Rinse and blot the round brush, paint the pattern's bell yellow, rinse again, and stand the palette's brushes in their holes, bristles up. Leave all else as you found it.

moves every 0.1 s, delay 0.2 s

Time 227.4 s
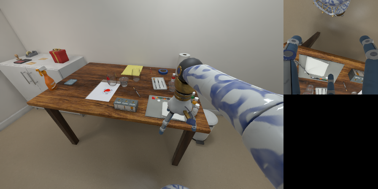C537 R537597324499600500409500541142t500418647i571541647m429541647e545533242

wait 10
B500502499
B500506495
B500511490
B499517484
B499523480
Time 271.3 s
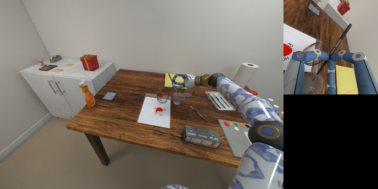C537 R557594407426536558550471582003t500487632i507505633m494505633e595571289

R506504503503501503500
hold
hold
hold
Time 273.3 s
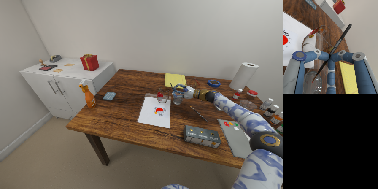C537 R561614408426526562554469578003t500487632i507505633m494505633e605585290

R506500509
R498499512
R491500506
R488500498
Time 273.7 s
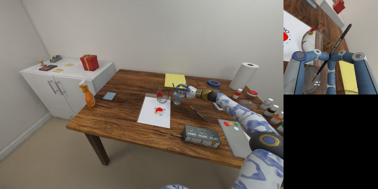C537 R563614410426526562554469578003t500487632i507505633m494505633e606586290

R493499491
R502500488
R510500493
R512499502
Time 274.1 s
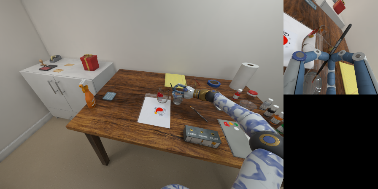C537 R560614408426526562554469578003t500487632i507505633m494505633e605585290

R506500509
R498500512
R491500507
R488500498
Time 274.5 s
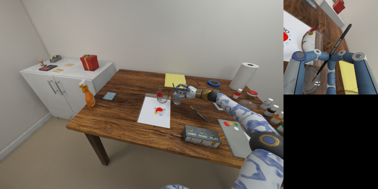C537 R564614410426526562554469578003t500487632i507505633m494505633e606586290

R493499490
R502500488
R510499493
R512499502
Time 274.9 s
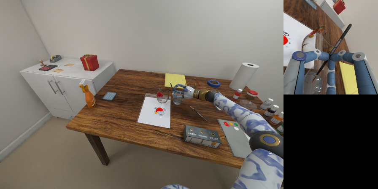C537 R560614408426526562554469578003t500487632i507505633m494505633e605585290

R506500509
R498500512
R491500506
R488500498
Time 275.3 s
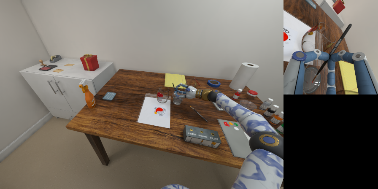C537 R564614410426526562554469578003t500487632i507505633m494505633e606586290

R493499491
R502500488
R510500493
R512499502
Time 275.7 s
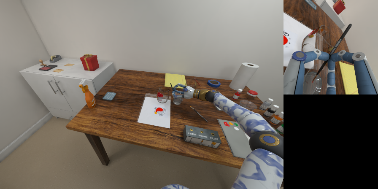C537 R560614408426526562554469578003t500487632i507505633m494505633e605585290

R506500509
R498500512
R491500507
R488500498
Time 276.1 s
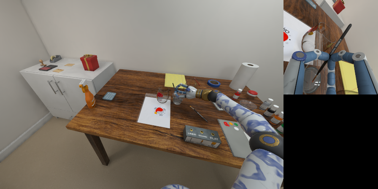C537 R564614410426526562554469578003t500487632i507505633m494505633e605586290

R493499490e507497491
R502500488
R510499493
R512499502
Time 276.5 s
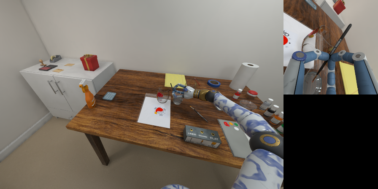C537 R560614408426526562554469578003t500487632i507505633m494505633e605586290

R506500509
R498500512
R491500506
R488500498
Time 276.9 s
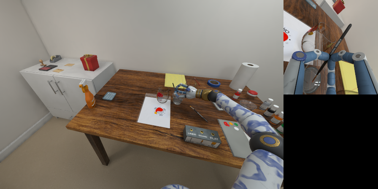C537 R564614409426526562554469578003t500487632i507505633m494505633e606587290

R493499491
R502500488
R510500493
R512499501
